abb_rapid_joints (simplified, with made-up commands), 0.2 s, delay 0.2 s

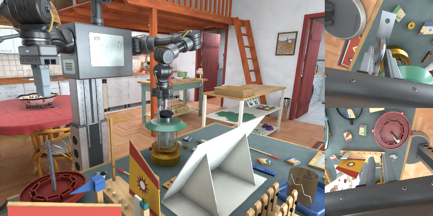R joints 132 56 -133 102 -78 21 34, 479 -448 401, 0 0 -100, -99 -10 0, 15. L joints 96 18 -114 125 -69 -8 110, 396 161 214, 0 0 -100, 99 11 0, 21. Torso joints 899. Base. Camera 1078 -663 490, -62 75 -24, 77 64 0
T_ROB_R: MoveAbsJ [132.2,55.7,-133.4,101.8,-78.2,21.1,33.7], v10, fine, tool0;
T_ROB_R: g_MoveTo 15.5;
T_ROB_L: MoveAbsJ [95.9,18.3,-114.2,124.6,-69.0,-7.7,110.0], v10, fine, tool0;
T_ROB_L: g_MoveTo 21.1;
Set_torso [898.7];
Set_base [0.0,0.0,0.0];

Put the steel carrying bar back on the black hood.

T_ROB_R: MoveAbsJ [132.2,55.7,-133.4,101.7,-78.1,21.1,33.6], v10, fine, tool0;
T_ROB_L: MoveAbsJ [103.8,12.7,-108.3,114.4,-71.5,6.4,106.8], v300, fine, tool0;
T_ROB_L: g_MoveTo 0.0;
Set_base [-0.1,0.0,0.0];
